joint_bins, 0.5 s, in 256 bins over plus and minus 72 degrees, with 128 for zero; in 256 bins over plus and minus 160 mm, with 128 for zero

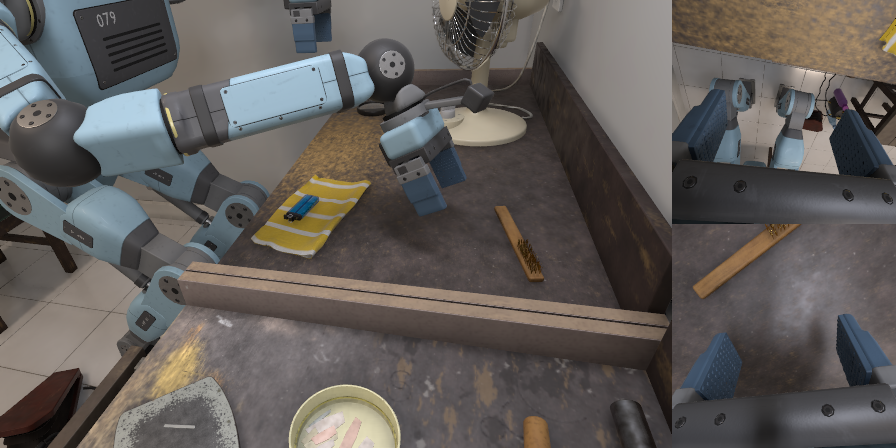R joints 67 32 -63 68 -137 77 45, 825 -345 71, 47 -19 -86, -25 -97 8, 87. L joints 92 12 -84 90 92 -96 79, 563 -32 211, 0 0 -100, 0 -100 0, 94. Torso joints 163. Camera 836 -865 357, -25 80 -55, 96 25 -8

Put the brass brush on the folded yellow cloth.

143 100 117 72 118 124 170 252 128 128 128 128 128 128 128 255 128
